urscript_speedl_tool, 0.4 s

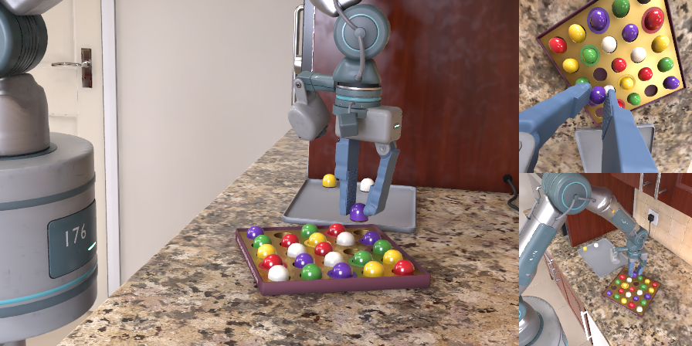R 140 287 1023, -1 100 1, -83 -1 55, 25. Camera 361, 1 23 97, 100 -2 0

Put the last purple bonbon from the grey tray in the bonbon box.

speedl(in_tool([0.051, -0.013, 0.048, 0.00, 0.00, 0.03]), a=5)
rq_move(186)
